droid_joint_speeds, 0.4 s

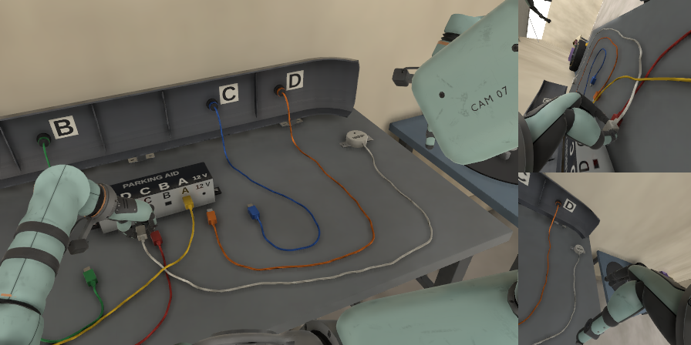R joints 129 65 -90 123 -132 118 -106, 448 -151 254, 0 0 -100, 84 -54 0, 81, tips 13 -10 103, 18 89 104, 3 90 105. L joints 33 65 -10 89 121 -87 -49, 532 368 44, 30 5 -95, -17 99 -1, 5, tips 13 -27 104, 13 -51 105, 6 -37 55. Torso joints 211. Camera -77 255 619, 78 -16 -60, -21 -98 -2

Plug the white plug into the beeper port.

[0.00, 0.00, 0.00, 0.00, 0.00, 0.00, 0.00, 0.00, 0.000, 0.000, 0.000, 0.000, 0.000, 0.000, 0.000, 0.000, 0.000, 0.15, -0.01, 0.02, -0.51, 0.14, -0.19, -0.30, 1.00, 0.000, 0.000, 0.000, 0.000, 0.000, 0.000, 0.000, 0.000, 0.000, 0.000]
